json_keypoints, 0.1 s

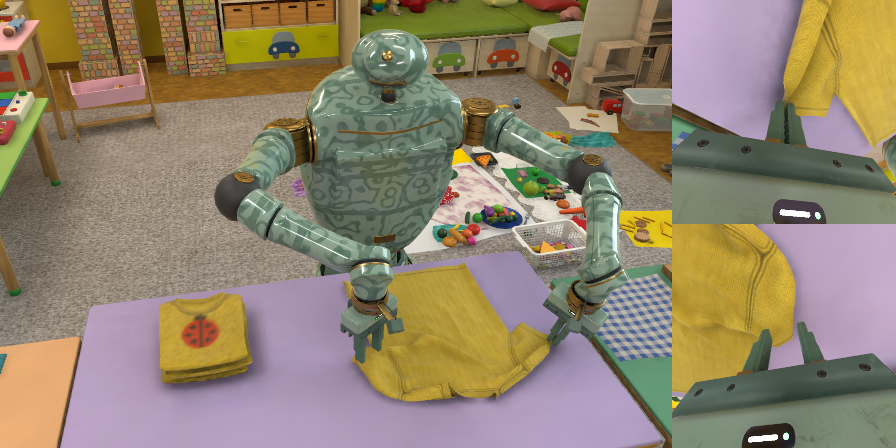R 586 -167 801, 0 1 -100, 51 -86 -1, 36. L 614 236 767, -22 -15 -97, -80 -53 26, 3. Base. Camera 1423 -425 1683, -81 19 -55, 23 97 -1
{"right": {"points": [586.5, -167.3, 920.5, 571.8, -142.4, 800.7, 600.2, -191.0, 800.3]}, "left": {"points": [640.2, 253.9, 882.7, 605.3, 230.3, 769.8, 623.5, 242.4, 763.9]}, "base": [0.0, 0.0, 0.000]}

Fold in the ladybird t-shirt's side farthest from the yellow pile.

{"right": {"points": [577.9, -175.1, 916.1, 566.2, -148.6, 796.3, 588.6, -200.3, 796.0]}, "left": {"points": [640.3, 253.9, 882.7, 606.3, 231.0, 769.5, 622.4, 241.7, 764.2]}}
